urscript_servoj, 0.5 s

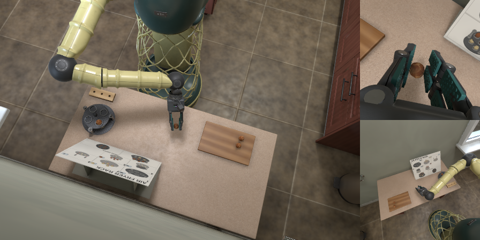R joints 80 16 73 118 28 82 101, 637 162 128, 68 16 -72, 22 -97 -1, 27. Torso joints 814. Camera 1051 211 1442, -32 -3 -95, -18 98 3
servoj([1.4038, 0.2869, 1.2801, 2.0661, 0.4844, 1.4379, 1.7585])
rq_move(194)
set_torso([0.814])

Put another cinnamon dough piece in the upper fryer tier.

servoj([1.4051, 0.4701, 1.2899, 2.1689, 0.4974, 1.5700, 1.8722])
